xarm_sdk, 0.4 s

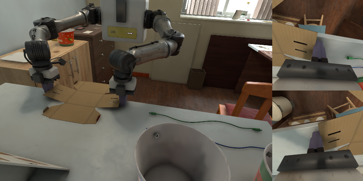R 681 -167 879, 1 -1 -100, 0 100 -1, 0. L 679 167 874, 0 3 -100, -1 100 3, 0. Base. Camera 1188 298 1250, -84 -14 -52, -19 98 5
right.set_servo_cartesian([680.9, -167.3, 878.5, -179.6, 0.5, -179.7])
right.set_gripper_position(0)
left.set_servo_cartesian([679.4, 166.7, 874.4, 178.2, 0.0, -179.3])
left.set_gripper_position(0)
base.move(0.0, 0.0, 0.0)

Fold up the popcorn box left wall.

right.set_servo_cartesian([680.0, -143.8, 912.9, -193.9, 0.5, -179.5])
right.set_gripper_position(7)
left.set_servo_cartesian([678.5, 163.1, 873.7, 178.5, 0.0, -179.5])
base.move(0.0, 0.2, 0.0)
